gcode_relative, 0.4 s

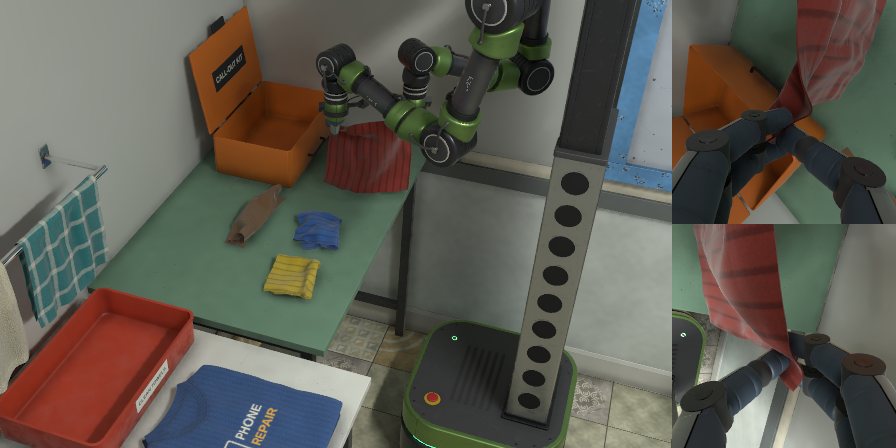R 341 -83 240, 25 -52 -81, 34 -74 58, 0, tips 0 -4 145, 12 5 147, -12 3 147. L 519 1 242, 26 -56 -79, -33 71 -62, 0, tips 0 2 145, 12 -3 146, -12 -2 146. Base. Camera -161 1843 1401, 27 -75 -60, -94 -35 1

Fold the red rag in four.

T1 G91 G1 X-5.5 Y20.5 Z5.1 A0.5 B0.3 C-8.4 S0.0
T2 G91 G1 X3.9 Y-6.6 Z5.4 A0.0 B0.1 C-8.5 S0.0
